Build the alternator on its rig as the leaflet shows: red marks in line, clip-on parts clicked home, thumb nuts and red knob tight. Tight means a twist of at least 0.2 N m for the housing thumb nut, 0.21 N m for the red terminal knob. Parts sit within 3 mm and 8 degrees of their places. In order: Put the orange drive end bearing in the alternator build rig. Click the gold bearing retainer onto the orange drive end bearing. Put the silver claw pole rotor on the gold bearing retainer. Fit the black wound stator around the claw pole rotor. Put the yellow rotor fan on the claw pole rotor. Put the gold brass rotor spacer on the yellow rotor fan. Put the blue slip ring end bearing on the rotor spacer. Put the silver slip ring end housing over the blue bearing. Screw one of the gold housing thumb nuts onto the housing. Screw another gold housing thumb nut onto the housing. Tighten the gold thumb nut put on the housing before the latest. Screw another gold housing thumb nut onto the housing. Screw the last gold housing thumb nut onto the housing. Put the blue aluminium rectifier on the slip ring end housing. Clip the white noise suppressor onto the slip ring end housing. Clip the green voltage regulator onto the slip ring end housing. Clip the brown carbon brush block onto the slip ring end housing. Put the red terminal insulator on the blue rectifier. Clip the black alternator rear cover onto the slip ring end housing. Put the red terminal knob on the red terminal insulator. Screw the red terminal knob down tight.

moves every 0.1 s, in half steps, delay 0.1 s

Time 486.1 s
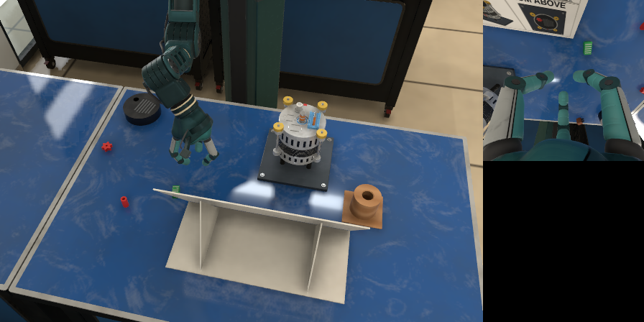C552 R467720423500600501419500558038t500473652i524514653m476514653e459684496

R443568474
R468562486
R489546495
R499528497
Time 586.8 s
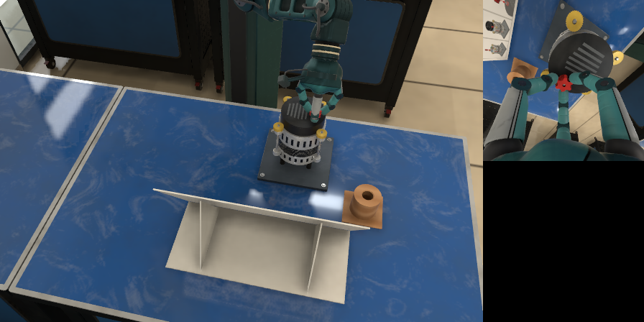C552 R543695439500600500534500594023t500481652i518510652m483510652e507652504

R500502500500584500500i490494495
R501502498501558503500
R501502498502544501500
R501502498500542500500
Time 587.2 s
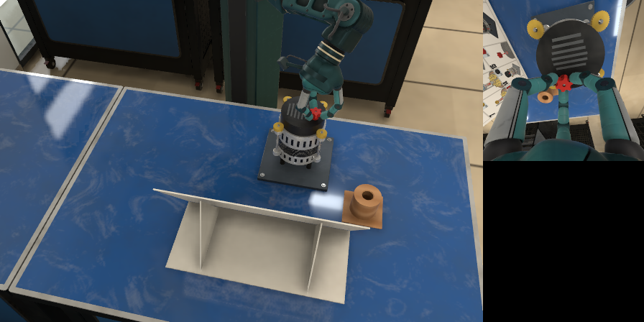C552 R543695439500600500583500556023t500481652i518510652m483510652e514639498

R501502498500542500500
R501500498500532500500t500504499i495497498m505497498
Rt500501500i499500500m500500501
R501500498501492498500t500499500i501500500m499501500
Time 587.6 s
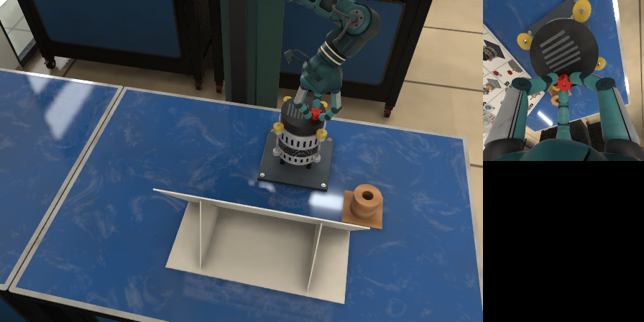C552 R543695439500600500595501530024t500481652i518511652m483510652e518625493

R503500499501470498500t500498500i501501500m499501500
R502502501500456500500t500498499i501501499m498501499
R500500500500452500500
R500500500500450500500
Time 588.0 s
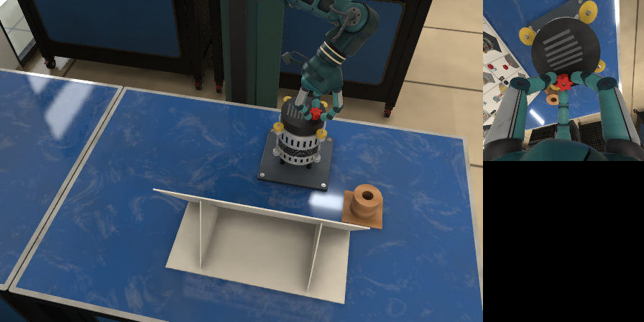C552 R543695439500600500589500545028t500478653i520512652m481511652e515634496

R500500500500432500500
R499500502500408500500
R497500501498392499500
R497500501498386499500i501501501m499500501
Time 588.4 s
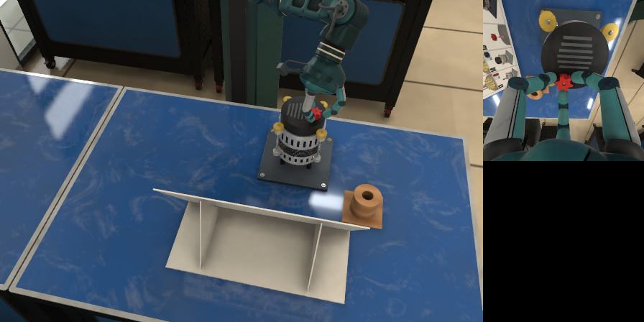C552 R544695439500600501556499583030t500478652i521512651m480512652e510647502

R497500501500386500500t500504501i498499501m503498501
R498500499500388500500
R498500499498420499500t500501500i496498500m504498500
Rt500499499i496497500m500500499
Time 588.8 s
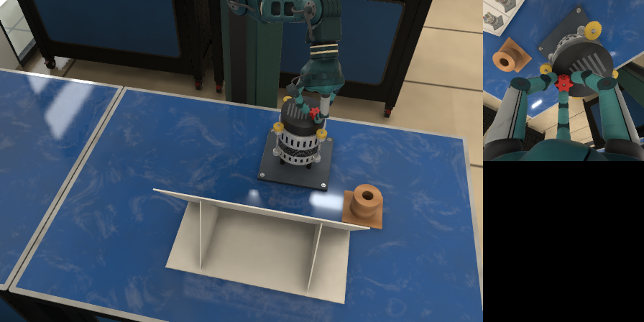C552 R543695439499600500487500599028t500479653i521512652m481511653e501657506

R499500502500526500500t500504498i497498498m505497497
R499502502503578499500t500508497i493496496m509495496
R500500500501606498500
R500500500500614500500t500508497i493496497m510494496
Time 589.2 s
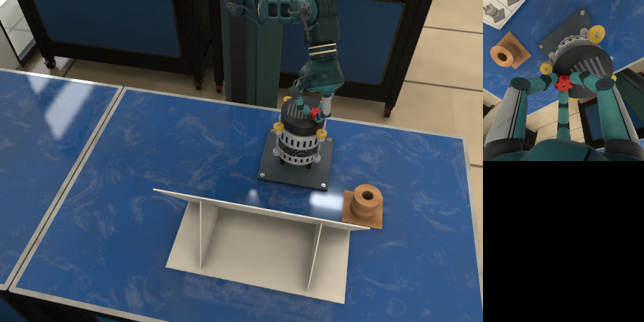C552 R543695439500600500488500599024t500480652i518510652m482511652e502657506

R502500501501614503500t500509497i492495496m511494495
R502500501501614503500i490494496m512493495
R502498501499594502500
R501498498499568502500t500510496m511494495
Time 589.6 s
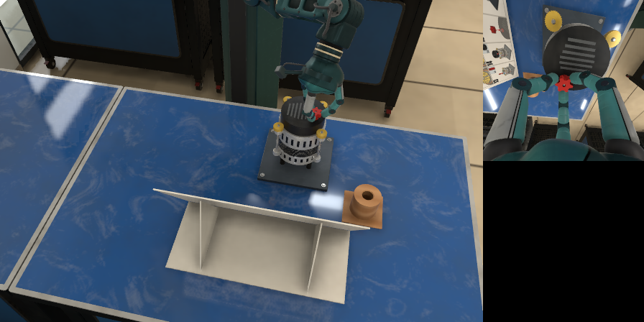C552 R543695439501600500556499583023t500481652i518510652m482510652e511646502

R501500498502550501500i490494495
R503500499502544501500
R503500499500544500500
R501500498500534500500
